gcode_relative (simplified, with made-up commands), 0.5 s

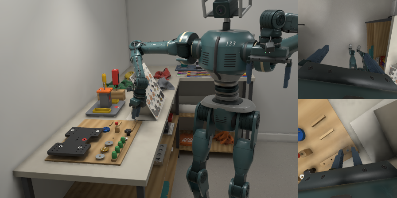R 293 -419 52, 3 -26 -97, -100 -10 0, 26. L 476 325 392, 0 0 -100, 0 -100 0, 110. Base. Camera 1488 565 673, -76 -56 -32, -58 81 -4

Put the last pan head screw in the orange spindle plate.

T1 G91 G1 X-0.2 Y-0.1 Z-16.7 A0.0 B0.0 C0.0 S16.1
